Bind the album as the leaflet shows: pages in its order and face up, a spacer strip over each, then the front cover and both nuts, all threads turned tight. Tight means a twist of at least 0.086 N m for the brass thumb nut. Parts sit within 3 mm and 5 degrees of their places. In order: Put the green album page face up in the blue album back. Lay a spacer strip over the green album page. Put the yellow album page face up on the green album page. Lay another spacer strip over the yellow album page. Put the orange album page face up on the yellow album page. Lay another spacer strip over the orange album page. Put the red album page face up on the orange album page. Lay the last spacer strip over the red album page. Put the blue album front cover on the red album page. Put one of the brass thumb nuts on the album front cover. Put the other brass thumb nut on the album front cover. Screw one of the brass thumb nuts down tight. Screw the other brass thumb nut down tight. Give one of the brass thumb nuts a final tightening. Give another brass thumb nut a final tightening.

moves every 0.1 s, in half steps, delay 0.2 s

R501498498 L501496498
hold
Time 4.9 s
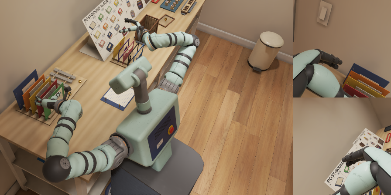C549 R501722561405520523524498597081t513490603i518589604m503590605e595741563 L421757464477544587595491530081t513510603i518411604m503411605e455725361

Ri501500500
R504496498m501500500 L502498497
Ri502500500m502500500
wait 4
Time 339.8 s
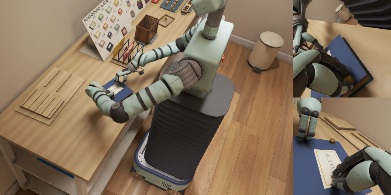C549 R501815541489591461401485494002t513532604i520546606m505546605e592776599 L488815508501600501440501420008t513471605i520448606m505453603e505740435

Lm500503499
Rm500509506
hold
Rm501509506 Lt500487495i499508497m500502499
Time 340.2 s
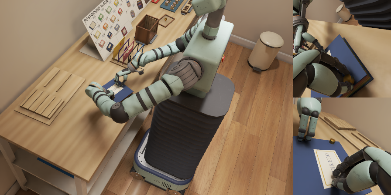C549 R501815541489591461401485494002t513532604i520546606m505546605e592776599 L488815508501600501440502420007t512471605i520448606m505453604e505740435

Lt500499500i500501500m500500499
Lt500501500i500499500m500499500
Rm500510505 Lt500501500i500498500m500498500
Lt500501500i500497500m500498500
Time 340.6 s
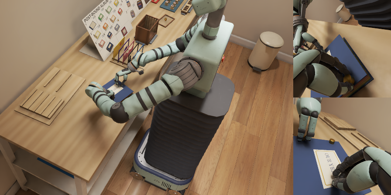C549 R501815541489591461401485494002t512532604i520546606m506546606e592776599 L488815508501600501440502420010t512472605i520448606m505452604e505740435

Lt500501500i500497500m500497500
Rm500510504 Lt500507499i500495500m500492501
Li500497500m500491501
Lt500505499m500494501
Lt500501500
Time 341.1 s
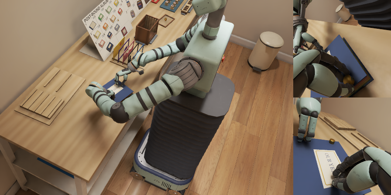C549 R501815541489591461401485494002t512532604i520546606m506547606e592776599 L488815508501600501440501420017t512475605i520444606m505448604e505740435

hold
L499498502
hold
Rm499509505
Rt501500500
hold
L499492502499498502500t500502500i500498500m501498501
L494472505496494502500
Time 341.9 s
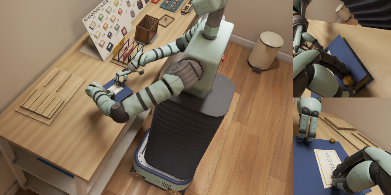C549 R501815541489591461401485494002t513532604i520546606m505547605e592776599 L488815508501600501440501420024t512479605i520442606m505442605e505740435

Rm500508505 L480458513497484500500m500498500
L454464530497462500500
Rt499500500 L432478546497442500500
L427488550499438502500
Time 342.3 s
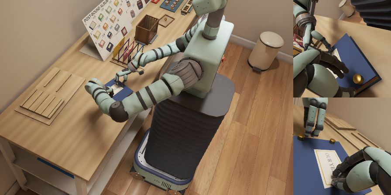C549 R501815541489591461401485494002t513532604i520546606m505547605e592776599 L484809510500600499448499414028t512481605i520440606m505440605e504738434

L436494544502446501500
L449496534502458501500
L465496523502470501500
L483498512500484503500
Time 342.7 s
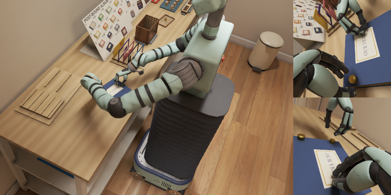C549 R501815541489591461401485494002t512532604i520546606m505547605e592776599 L470807520501600498488498401028t512481605i520440606m505440605e502739440

hold
Rm501509505
L500498500500500500500
hold
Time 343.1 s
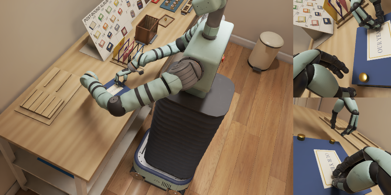C549 R501815541489591461401485494002t512532604i520546606m505547605e592776599 L467807522500600498498498400028t512481605i520440606m505440605e501739443

Le507518500
Rm500509505 Le517532501
Le519536502
Le516530502
hold
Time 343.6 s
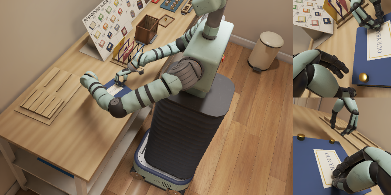C549 R501815541489591461401485494002t512532604i520546606m506547605e592776599 L467807522500600498498498400028t512481605i520440606m505440605e503743442

hold
Rm499508505
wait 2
L518512503
L534526506503500500500t501499500i500502500m500502500
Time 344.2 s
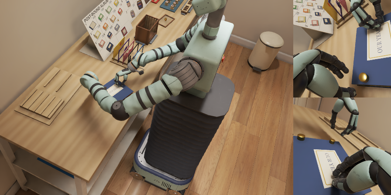C549 R501815541489591461401485494002t512532604i520546606m505547605e592776599 L467807522500600498498498400028t512481605i520440606m505440605e505746443

L525532504
L509532502
L503520502t500499500
Rm500508504
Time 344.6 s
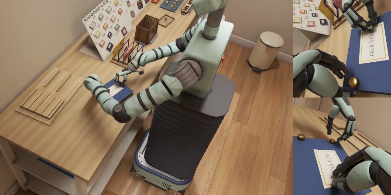C549 R501815541489591461401485494002t512532604i520546606m505547605e592776599 L471812523500600500498500400026t513480605i520442606m505441605e507749442

L500498500
hold
Lt500499500
L499500502
Lt500497500i500504500m500502500
Lt500495500i500507500m500505500
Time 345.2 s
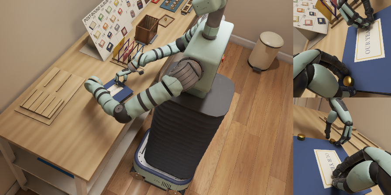C549 R501815541489591461401485494002t512532604i520546606m505547605e592776599 L472815523500600500498500400025t513479605i520442606m505442605e508751442

Lt500495500
Rm501508505 Lt500495500i500507499m500505500
Lt500495500i500507499m500505500
Lt500501500i499502500m500505500
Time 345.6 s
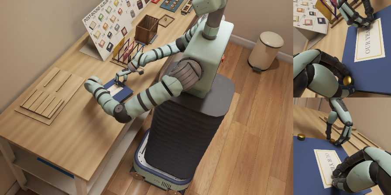C549 R501815541489591461401485494002t512532604i520546606m505547605e592776599 L472815523500600500498500400015t513475605i520448606m505446605e508751443

Rm500508505 Lm500505500
Lt500498499i499502499m500501500
Lt501488497i499507498m500503498
Lt501481494i498510496m500505496
Lt501481494i498511497m500506497
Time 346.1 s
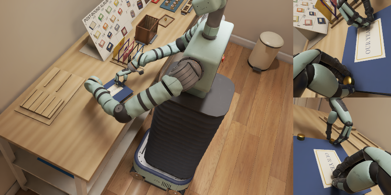C549 R501815541489591461401485494002t512532604i520546606m506547605e592776599 L472815523500600500498500400011t513474605i520450606m505451605e508751443

L500498500i498510496m500506497
L500498500500506500500
Rm499508504 L500500500500532500500
L500500500500558500500
L502500501500570500500
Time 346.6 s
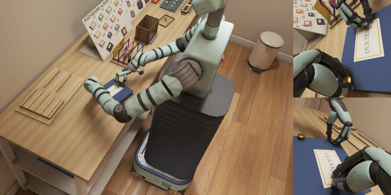C549 R501815541489591461401485494002t512532604i520546606m506547605e592776599 L472815523500600500493500400010t513473604i521450606m505451605e508751443

L502498501500568500500
L502498501500542500500t500483494i497512496
Rm500508505
hold
